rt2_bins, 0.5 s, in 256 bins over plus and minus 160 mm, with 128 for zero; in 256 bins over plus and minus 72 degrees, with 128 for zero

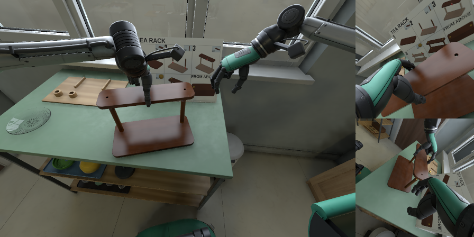R 486 -263 210, 0 0 -100, 27 96 0, 42, tips 14 18 125, 24 75 126, 7 75 126, -10 40 66, -22 40 59. L 531 3 194, 1 -1 -100, -100 1 -1, 84, tips 15 3 124, 24 -96 125, 6 -96 125, -11 -43 56, -22 -42 51. Base. Head -11 41. Camera 136 -16 495, 65 -15 -75, -20 -98 2

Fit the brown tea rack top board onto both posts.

0 128 128 128 128 128 128 143 128 128 128 128 128 128 128 128 128 128 128 128 128 128 128 129 128 126 128 128 128 72 128 128 128 128 128 128 128 128 128 128 128 128 128 128 128 128 128 128 128 128
